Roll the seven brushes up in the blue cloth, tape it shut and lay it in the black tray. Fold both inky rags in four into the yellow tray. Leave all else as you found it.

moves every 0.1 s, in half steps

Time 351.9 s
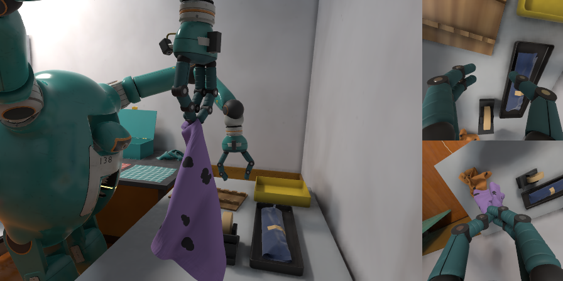C509 R493506370500600500557500582000t500496645i512499644m488507647e423463349 L526569484509600498598491483058t500538646i512463647m488463647e481477539

hold
hold
hold
hold
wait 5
R499500503500498500500 L497500499498500501500t500496500i500503500m500504500
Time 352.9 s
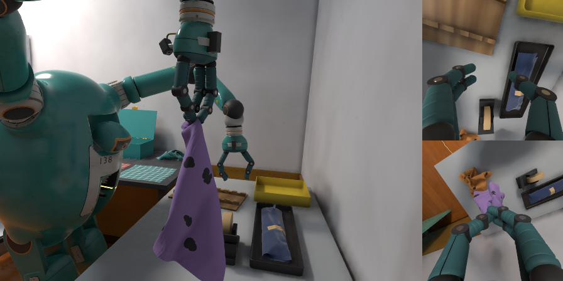C509 R493506370500600500557500582000t500496645i512499644m488507647e423463349 L526569484509600498598491483058t500538646i512463647m488463647e481477539

R497498505 L495498497494500502500t500489500i500511500m500511500
R497496509500496500500 L491496499492500503500t500496499i500503499m500503499
R496494514500494500500 L489494497491498503500t500497500i500502500m500503500
R495494516500490500500 L484492497486498502500t500499500i500501500m500501500
R494494519500490500500 L480490496482498504500t500494499i500505499m500505499
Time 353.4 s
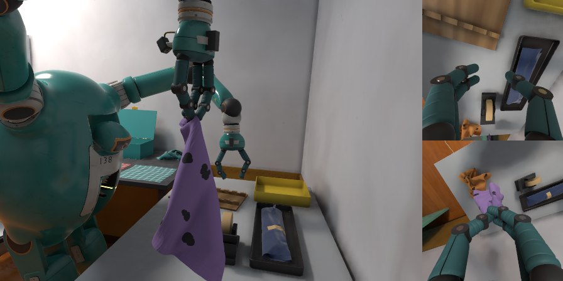C509 R492505373500600500552500586000t500496645i512499644m488507647e423463349 L523567483507599489599492485045t500531646i512469647m488469647e480476544

R493492523500488500500 L477488495478498505500t500497500i500503500m500503500
R492490526500486500500 L475486494475498508500t500499500i500501500m500501500
R491488530500484500500 L470484493473498509500t500496499i500503500m500503500
R492486534500482500500 L467484490469498508500t500499500i500503500m500502500
R492488539500480500500 L464484487466496507500t500497500i500502500m500502500
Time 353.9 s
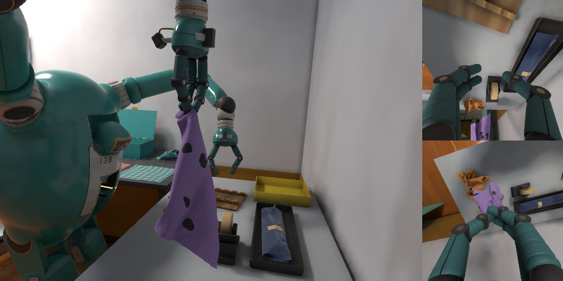C509 R490502381500600500539500592000t500496645i512499644m488507647e423461350 L515563480500593464599495489036t500526645i512473646m488473646e477478557

R490488541500478500500 L461484485466496507500t500501500i500501500
R491488543500478500500 L459484484466498507500t500501500
R493490544500478500500e510484518 L458486482464498506500
R496490546500478500500 L457486478464496506500
R497490547500478500500 L456488476464496506500
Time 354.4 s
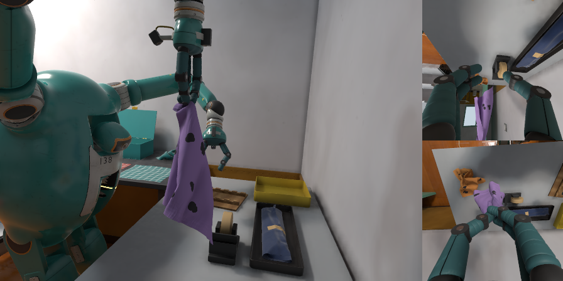C509 R488499393500600500519500598000t500496645i512499644m488507647e426459354 L503559474497577437600498494036t500527645i512474646m488474646e471484571

R495492550501476502500 L456488475465496503500
R498494551503476501500 L455490473465496503500
R500496552502476499500 L455490471465496501500
R500496552500476500500 L454492469465496501500
R500496552500478500500 L456492468465496501500
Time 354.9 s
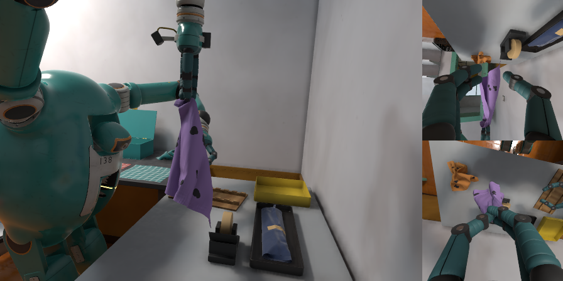C509 R488497407500600500496500600000t500496645i512499644m488507647e431457360 L491555465499553415600499499036t500527645i512474646m488474646e466495580

R502496550500478500500e516486529 L458492469466496501500
R502496546500480500500e513488525 L461492471470496499500
R501496542500482500500 L464494474473496501500
R501498535502484499500 L470496478477496501500
R499498530502486499500 L475496481481498500500
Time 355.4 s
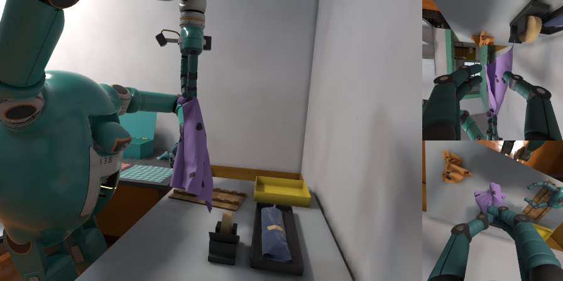C509 R488497419500600500479500598000t500496645i512499644m488507647e436455366 L482553458503530405600500503036t500527645i512474646m488474646e463511584

R499498523500490500500 L477496482485498499500
R500498519500492500500 L481498487487498500500
R501498515500494500500 L487498492490498501500
R501498510500496500500 L492500494492500501500
L496500495496500499500
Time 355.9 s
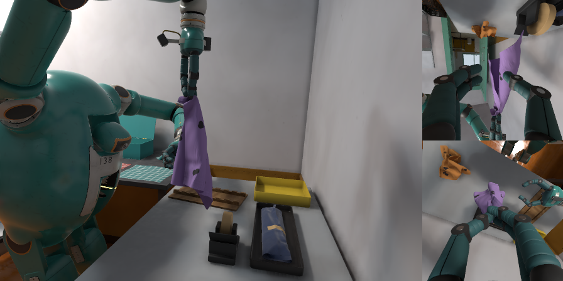C509 R488496423500600500473500596000t500496645i512499644m488507647e438455369 L478552456504521402600500504036t500527645i512474646m488474646e461522585

R501500502 L499500498
hold
hold
hold
hold
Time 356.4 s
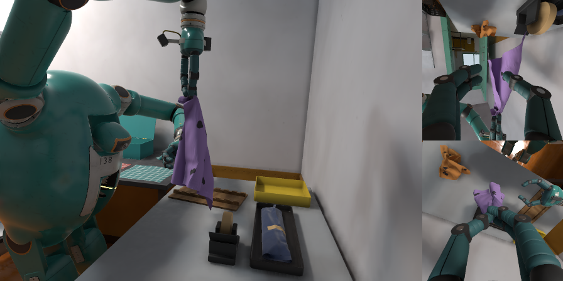C509 R488496423500600500473500596000t500496645i512499644m488507647e438455369 L478552455505521402600500505036t500527645i512474646m488474646e461522585

hold
hold
hold
hold
hold
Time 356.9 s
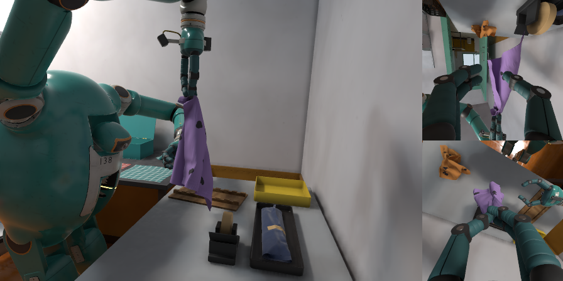C509 R488496423500600500473500596000t500496645i512499644m488507647e438455369 L478552455505521402600500505036t500527645i512474646m488474646e461522585

hold
hold
hold
hold
hold
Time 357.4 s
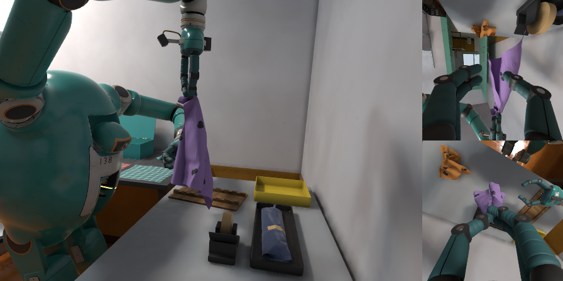C509 R488496423500600500473500596000t500496645i512499644m488507647e438455369 L478552455505521402600500505036t500527645i512474646m488474646e461522585

hold
hold
hold
hold
hold
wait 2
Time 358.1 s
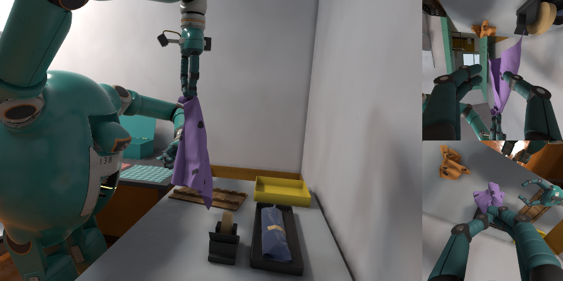C509 R488496423500600500473500596000t500496645i512499644m488507647e438455369 L478552455505521402600500505036t500527645i512474646m488474646e461522585

hold
hold
hold
hold
hold
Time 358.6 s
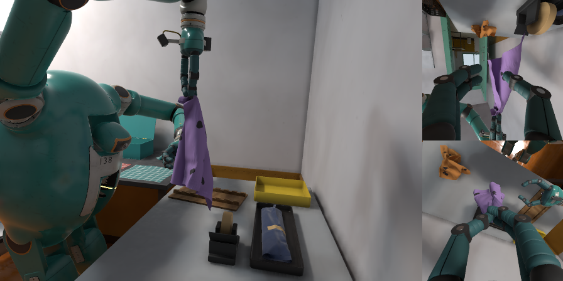C509 R488496423500600500473500596000t500496645i512499644m488507647e438455369 L478552455505521402600500505036t500527645i512474646m488474646e461522585

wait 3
L500500494t500496500i500504500m500505500
L499500485500498500500
L498498475500494500500i500504500
L499496465500492500500t500499500i500501500m500499500
L498496454498490501500t500497500i500502500m500502500
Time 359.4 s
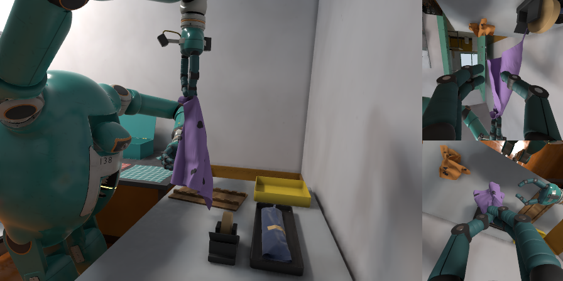C509 R488496423500600500473500596000t500496645i512499644m488507647e438455369 L478552450508521403600500508028t500523645i512477646m488478646e466519580

L496498451498488501500t500498500i500502500
L496498451500490500500
L499498452500490500500
L500500460500492500500t500498500i500501500m500502500
L499500466t500501500i500499500m500499500
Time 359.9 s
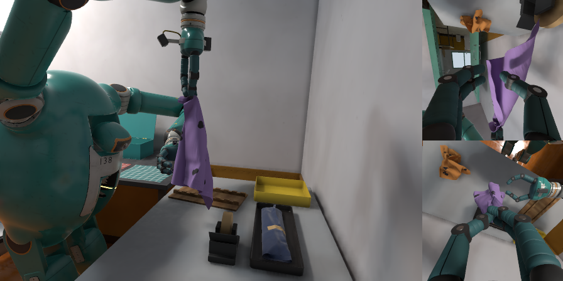C509 R488496423500600500473500596000t500496645i512499644m488507647e438455369 L477552438517520404599500517024t500521645i512479646m488480646e477516565

L499500473500498500500t500497499i500502499m500502499
L498500475500498500500t500501500i500501500m500499500
L499500477t500500501
L499500479t500501501i500500501m500499501
L501500479
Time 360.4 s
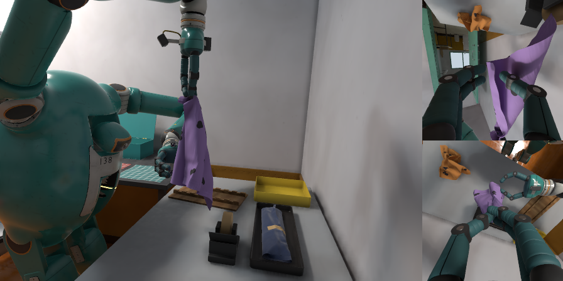C509 R488496423500600500473500596000t500496645i512499644m488507647e438455369 L477552431518521404598500518024t500521645i512480646m488480646e481516558

L501500479
L500500481
L499502484
L500502487
L500500494
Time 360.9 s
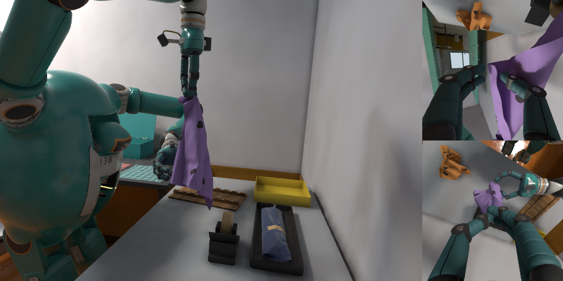C509 R488496423500600500473500596000t500496645i512499644m488507647e438455369 L477552426518521404598500518024t500521645i512480647m488480647e482517553

hold
L499500498
hold
hold
hold
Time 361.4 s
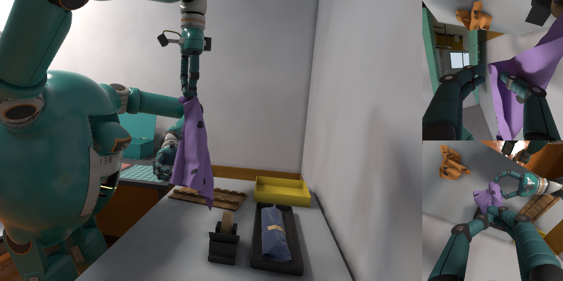C509 R488496423500600500473500596000t500496645i512499644m488507647e438455369 L477552426518521404598500518024t500521645i512480647m488480647e483517552

hold
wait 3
Lt500495500i500505500m500506500
hold
Lt500495500i500505500m500506500
Lt500495500i500505500m500506500
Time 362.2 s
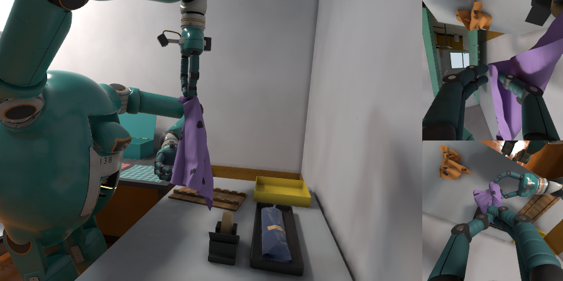C509 R488496423500600500473500596000t500496645i512499644m488507647e438455369 L477552426518521404598500518014t500516645i512485647m488485647e483517552

Lt500495500i500505500m500506500
Lt500495500i500505500m500506500
Lt500495500i500505500m500506500
Lt500495500i500505500m500506500
Lt500495500i500506500m500506500
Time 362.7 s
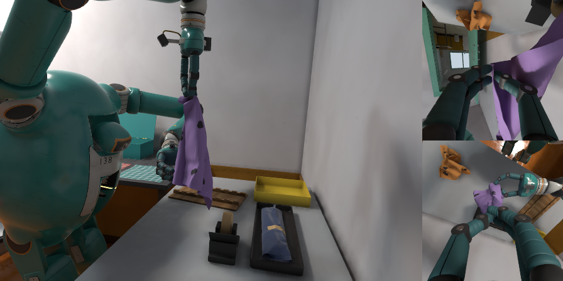C509 R488496423500600500473500596000t500496645i512499644m488507647e438455369 L477552426518521404598500518000t500508646i512492647m488494647e483517552

Lt500495500i500506500m500506500
Lt500494499i500506499m500506499
Lt500497499i500505499m500503499
Lt500492496i500507497m500508496
Lt500487493i500511495m500512494
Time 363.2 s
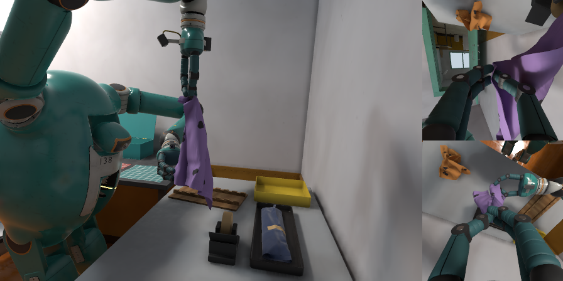C509 R488496423500600500473500596000t500496645i512499644m488507647e438455369 L477552426518521404598500518000t500508646i512494648m488496648e483517552

Lt500483491i500514493m500515493
hold
hold
hold
hold
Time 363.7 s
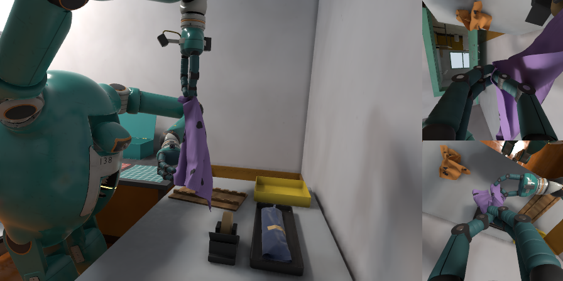C509 R488496423500600500473500596000t500496645i512499644m488507647e438455369 L477552426518521404598500518000t500507646i512495647m488498647e483517552

hold
hold
hold
hold
hold
R497500499500498500500 L499498504503500501500
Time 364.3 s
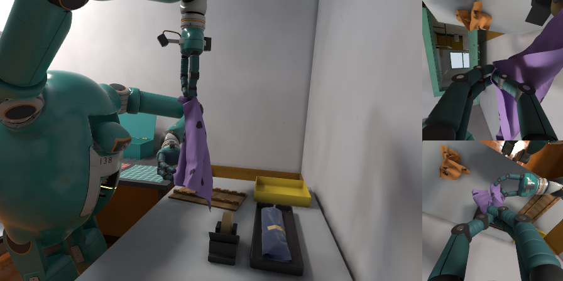C509 R488496423500600500473500596000t500496645i512499644m488507647e438455369 L477552426518521404598500518000t500507646i512495647m488498647e483517552

R497502499 L500498506504500501500
R495502497500498500500 L499496511508502499500
R494504496500498500500 L499496515511502501500
R492504494500496500500 L499492521515502499500
R490506495500496500500 L497492524517504501500e497422503
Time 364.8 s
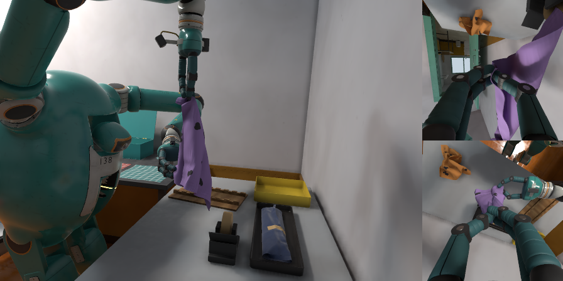C509 R487497422500600500471500596000t500496645i512499644m488507647e437455368 L477551430517529406599499517000t500507646i512495647m488498647e483507553

R487508494500496500500 L497490528521506501500e492408503
R485510492500494500500 L494488533525506500500e487400500
R485514492500494500500 L495490537528506501500e482394495
R483512493500494500500 L495486537530506501500
R481514494500492500500 L495484537530506501500
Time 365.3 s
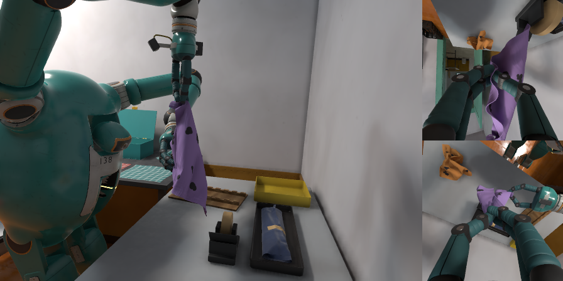C509 R483500420500600500466500594000t500496645i512499644m488507647e435456364 L476549439512550414599496511000t500506645i512495647m488498647e479480553

R480516492500492500500 L495484537530506501500
R481518494500492500500 L495484537532506500500
R482518496500494500500 L495484535532506500500
R482520496500494500500 L494484533532506500500
R482520497501492502500 L496484533532506500500
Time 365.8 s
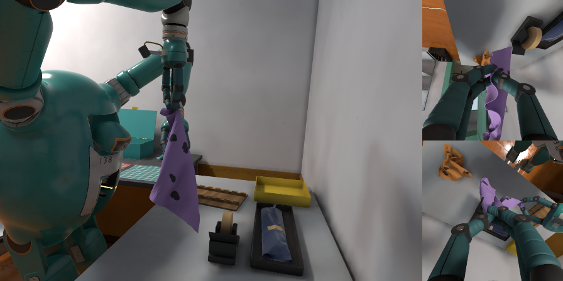C509 R478505419500600500460500592000t500496645i512499644m488507647e432458360 L475545450508572431600494504000t500506645i512495647m488498647e465451544

R484522497501492502500 L498482532532506500500t500485493
R485524499500494500500 L499482530532506500500
R485526501500494500500 L499482528532508500500
R486526502500492500500e493502492 L501482527532506500500e440454446
R488526502500492500500 L503482528532506500500e457472466
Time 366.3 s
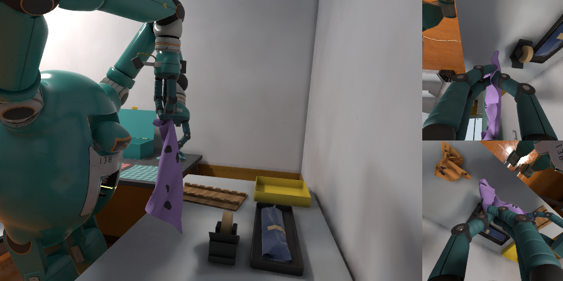C509 R473512418500600500454500589000t500496645i512499644m488507647e431460357 L475540459504588453600493497000t500506645i512495647m488498647e447432528

R491526503500492500500 L505484528532506500500e468480473
R491530505500494500500 L508484525532506500500e474484471
R493530504502494499500 L509482522532506500500e476488466
R494532506500492500500 L509482520530506501500e478490465
R494532508500492500500 L508482518530504501500e483494468
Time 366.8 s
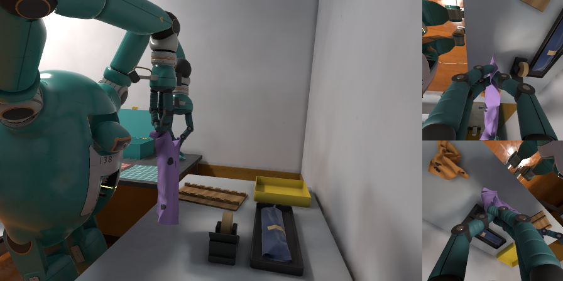C509 R471519420500600500448500585000t500496645i512499644m488507647e432462356 L477536466502598480599496490000t500506645i512495647m488498647e439428520

R494530508500494500500 L508482518529504499500e491498473
R496528508500494500500 L508484516527506499500e500502481
R498524507500494500500 L506486513523504501500e504504486
R497524505500496500500 L506490511519504500500e510506491
R497516505 L507490508515504499500e507504496
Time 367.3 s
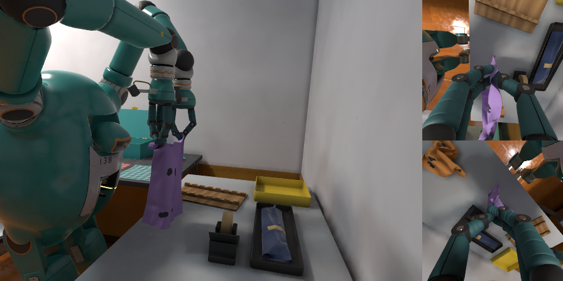C509 R470527422500600500443500582000t500496645i512499644m488507647e434465356 L478532471501600503599499485000t500505645i512495647m488498647e439428516

R497512505502498499500 L504490507513502500500e506504494
R499514503501498502500 L502498506511502501500e511506496
R501506502500498500500 L503496501
L503498501502500499500
hold
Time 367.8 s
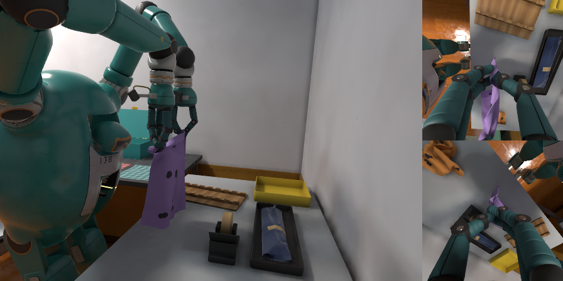C509 R470529422500600500442500581000t500496645i512499644m488507647e435465356 L479530472502599510599500484000t500505645i512495647m488498647e441429515

hold
hold
hold
hold
hold
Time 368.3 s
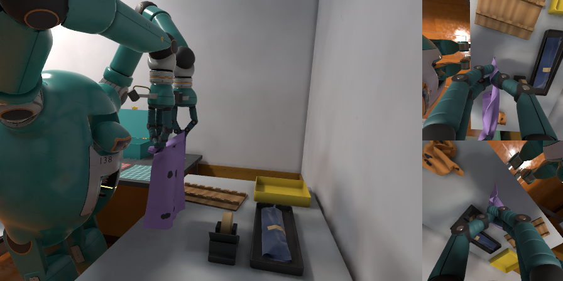C509 R470529422500600500442500581000t500496645i512499644m488507647e435465356 L479530472502599510599500484000t500505645i512495647m488498647e441429515

hold
hold
hold
hold
hold
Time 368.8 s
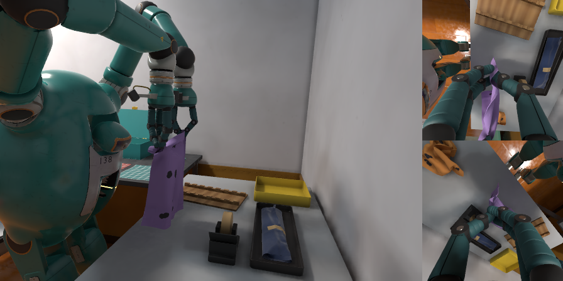C509 R470529422500600500442500581000t500496645i512499644m488507647e435465356 L479530472502599510599500484000t500505645i512495647m488498647e441429515

hold
hold
hold
hold
hold
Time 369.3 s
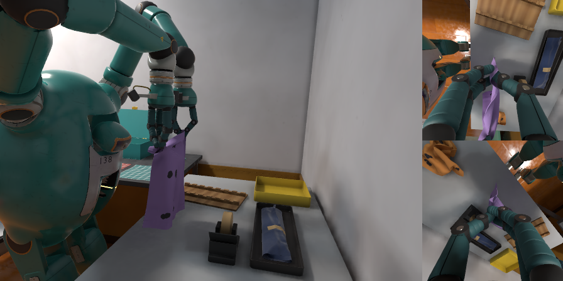C509 R470529422500600500442500581000t500496645i512499644m488507647e435465356 L479530472502599510599500484000t500505645i512495647m488498647e441429515

hold
hold
hold
hold
hold
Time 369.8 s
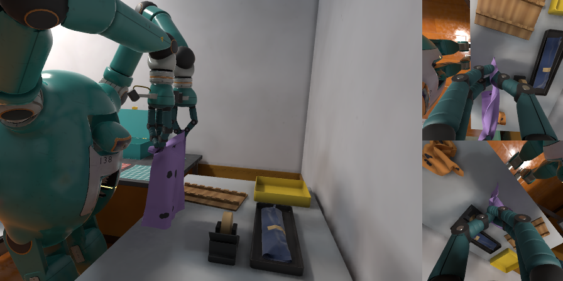C509 R470529422500600500442500581000t500496645i512499644m488507647e435465356 L479530472502599510599500484000t500505645i512495647m488498647e441429515

hold
R498502501 L496500501e505502509
R494502500 L494502502e508504512
R488504502 L490506501e506502513
R484504501 L484506503e504500513
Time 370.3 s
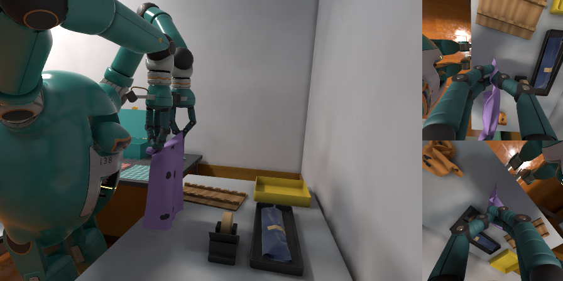C509 R468530423500600500442500581000t500496645i512499644m488507647e435465356 L478531473502599510599500484000t500505645i512495647m488498647e442430517

R480506502 L478506505e501498515
R475510502 L474510504498500501500e502500514
R473512502 L474512504e506502517
R474508504 L474510504e506502519
R474510504 L475512506e508504516
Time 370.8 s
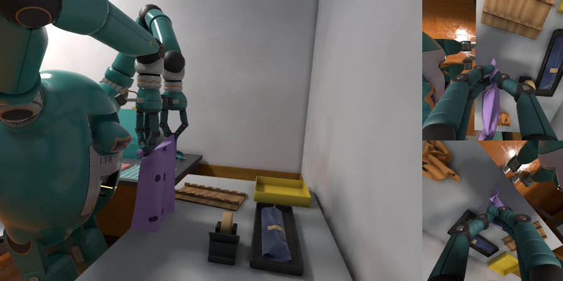C509 R462532424500600500442500581000t500496645i512499644m488507647e433465355 L471534474502600509599500484000t500505645i512495647m488498647e443430521

R475512502 L478512505e508504512
R484516501 L484516503498500501500e509506508
R492518501 L492518501e512506504
R500522500 L501522502e519512500
R508520499 L508522499e523514499
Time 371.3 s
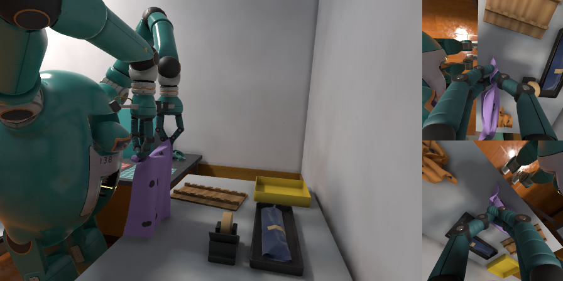C509 R459537424500600500442500581000t500496645i512499644m488507647e433466354 L468538475501600509599500484000t500505645i512495647m488498647e446431523

R514528498 L516528499e535522499
R520524496 L522524495e537524503
R524526496 L524526496e539528504
R526528496 L527528498e542532505
R530524494 L532524494e539530508
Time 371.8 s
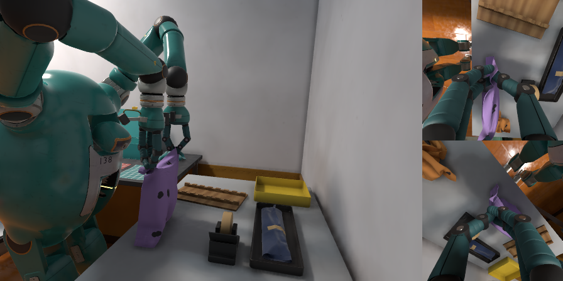C509 R465544423500600500442500581000t500496645i512499644m488507647e436470355 L474546474501600509599500483000t500505645i512495647m488498647e456438524

R530524494 L530524494e537532505
R530526494 L530526496e534530499
R532526496 L530526496e527522493
R530528496 L532526496
R530528494 L532528494
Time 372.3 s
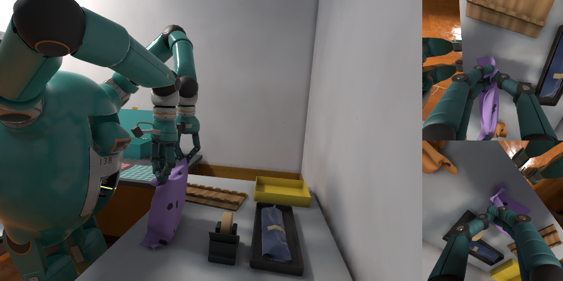C509 R473551421500600500442500581000t500496645i512499644m488507647e441475356 L483553472501600509599501483000t500505645i512495647m488498647e464446523

R532526494 L532526494
R532528494 L532528496
R532528496 L532530496
R534528495 L532530496
R534530493 L532528496
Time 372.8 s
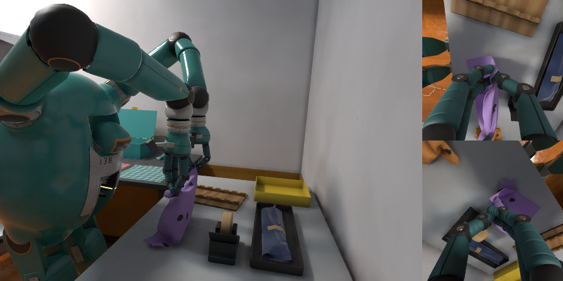C509 R482559420500600500442500581000t500496645i512499644m488507647e445480358 L491561471501600509599501483000t500505645i512495647m488498647e470453520

R532530494e514514510 L534528495
R532528496e513512513 L534528495
R532528496 L532528496
R532530494 L532528496
R530528494 L530530496
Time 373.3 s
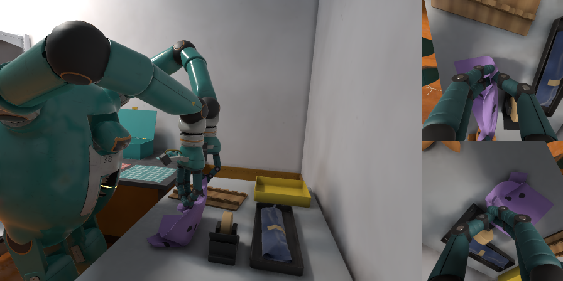C509 R491567418499600500442500581000t500496645i512499644m488507647e449485361 L500568469501600509599501483000t500505645i512495647m488498647e475461517

R526520496 L526522496
R520516498 L520516496
R514514498 L514512498
R508508499 L510508499
R504504499 L504504501500498500500
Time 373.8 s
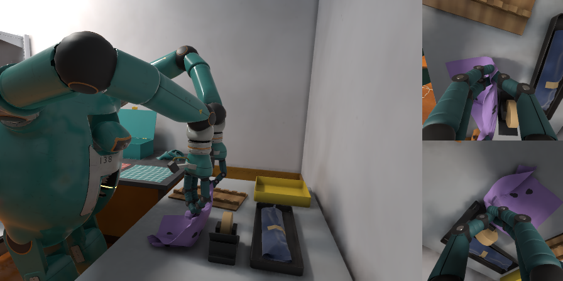C509 R495570418500600500442500581000t500496645i512499644m488507647e451488362 L505572469501600509599500483000t500505645i512495647m488498647e477466515

hold
R500500500 L500500500
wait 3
R497496499 L496498499
R494492500 L494494500
R489488499 L491488499
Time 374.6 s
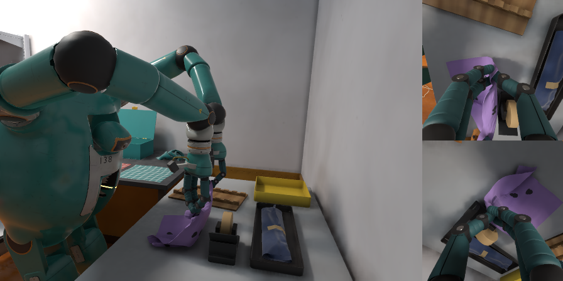C509 R495570418500600500442500581000t500496645i512499644m488507647e451488362 L504571468501600509599500484000t500505645i512495647m488498647e477465515

R487484498 L487484498
R482480497 L482480497
R479476499 L479474499
R474472498 L474470498
R469466495 L470466497
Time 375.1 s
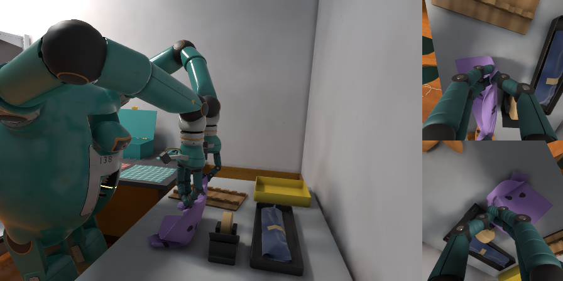C509 R490564417500600500442500581000t500496645i512499644m488507647e447484359 L499565468501600508599500484000t500505645i512495647m488498647e474460516

R465462497e479470486 L465464495
R463462495 L463460495
R463462495 L461460496
R465460495 L462460494
R462462494 L462462494
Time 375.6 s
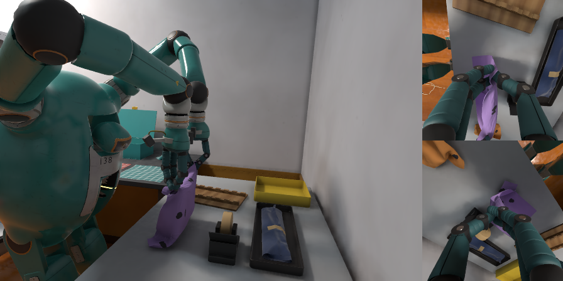C509 R480554416500600500442500581000t500496645i512499644m488507647e441477354 L489555467501600509599500484000t500505645i512495647m488498647e468451518

R461466492 L462464494
R461466492 L461464492
R462468494 L463466491500502500500
R461468492 L463466491
R463470491 L463468491
